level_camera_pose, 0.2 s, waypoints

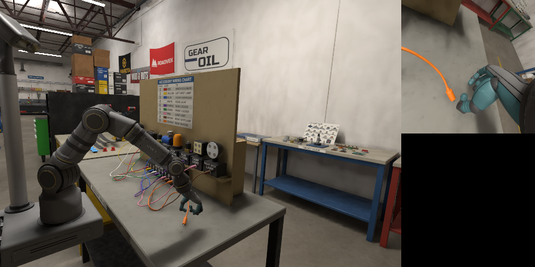R -30 449 794, -25 97 8, 97 25 0, 14, tips 14 21 90, 14 59 91, 5 37 62. Base. Camera 1383, 1 15 99, 100 -4 0
R492612449475597508597525500014t500500500i500500500m500500500 B500500500

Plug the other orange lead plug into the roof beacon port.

R490619451475597508597525496014m500500499
